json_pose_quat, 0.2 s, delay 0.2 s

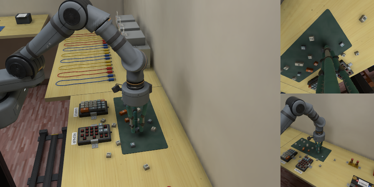R 597 -89 40, 1 0 -100, 5 -100 0, 22. Base. Camera 486 -831 687, 14 83 -54, 98 -17 -1
{"arm": {"position": [0.597, -0.089, 0.040], "rotation": [0.000, -1.000, -0.025, -0.003], "gripper": 0.022}, "base": [0.000, 0.000, 0.000]}

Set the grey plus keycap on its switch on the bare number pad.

{"arm": {"position": [0.512, -0.088, 0.061], "rotation": [-0.001, -0.994, 0.111, 0.000], "gripper": 0.018}}
